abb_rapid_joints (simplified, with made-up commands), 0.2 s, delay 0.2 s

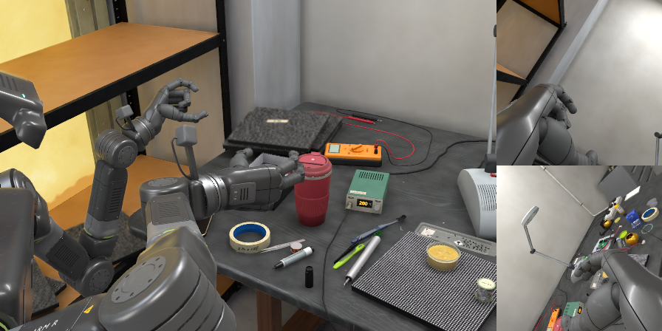R joints 137 28 -105 124 -151 64 13, 532 56 1114, 49 87 -9, 86 -50 -8, 62, tips 15 8 124, 24 83 126, 6 86 125, -10 40 67, -21 39 60. L joints 29 22 32 138 6 -57 71, 482 458 1076, 100 -5 -3, -6 -86 -51, 39, tips 16 -6 122, 16 -78 111, 6 -43 74, -10 -40 66, -21 -39 59. Torso joints 153. Camera 304 -763 1546, 20 86 -46, 97 -25 -4
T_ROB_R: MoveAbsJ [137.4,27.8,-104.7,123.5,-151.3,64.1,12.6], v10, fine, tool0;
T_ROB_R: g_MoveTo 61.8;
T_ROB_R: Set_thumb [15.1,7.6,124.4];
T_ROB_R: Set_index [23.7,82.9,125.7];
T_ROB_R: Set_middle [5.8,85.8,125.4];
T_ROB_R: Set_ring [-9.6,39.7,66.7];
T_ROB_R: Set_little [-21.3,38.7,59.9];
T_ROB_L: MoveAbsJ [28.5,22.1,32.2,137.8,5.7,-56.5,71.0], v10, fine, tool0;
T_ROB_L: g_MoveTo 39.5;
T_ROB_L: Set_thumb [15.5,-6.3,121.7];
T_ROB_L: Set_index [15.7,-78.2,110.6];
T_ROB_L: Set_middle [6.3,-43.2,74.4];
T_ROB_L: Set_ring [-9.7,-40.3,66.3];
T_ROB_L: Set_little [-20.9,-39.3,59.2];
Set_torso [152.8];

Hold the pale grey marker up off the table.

T_ROB_R: MoveAbsJ [137.0,39.5,-104.4,122.6,-139.0,43.7,8.3], v300, fine, tool0;
T_ROB_R: g_MoveTo 36.5;
T_ROB_R: Set_thumb [15.1,21.6,124.4];
T_ROB_R: Set_index [23.9,71.6,125.7];
T_ROB_R: Set_middle [6.4,73.9,125.4];
T_ROB_R: Set_ring [-9.7,39.8,66.5];
T_ROB_R: Set_little [-20.9,38.6,60.3];
T_ROB_L: MoveAbsJ [28.6,28.0,19.8,127.7,2.1,-49.0,64.0], v300, fine, tool0;
T_ROB_L: g_MoveTo 23.6;
T_ROB_L: Set_thumb [15.8,-19.0,110.3];
T_ROB_L: Set_index [16.8,-68.6,106.9];
T_ROB_L: Set_middle [6.6,-43.1,74.2];
T_ROB_L: Set_ring [-9.7,-40.4,65.1];
T_ROB_L: Set_little [-20.7,-39.3,59.2];
